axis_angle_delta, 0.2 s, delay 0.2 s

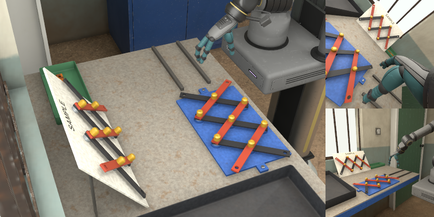R 356 166 130, 0 0 -100, 100 -2 0, 81, tips 13 -11 103, 17 88 105, 3 89 105. Base. Camera 907 1035 830, -31 -68 -66, -92 40 2

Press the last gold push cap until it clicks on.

done
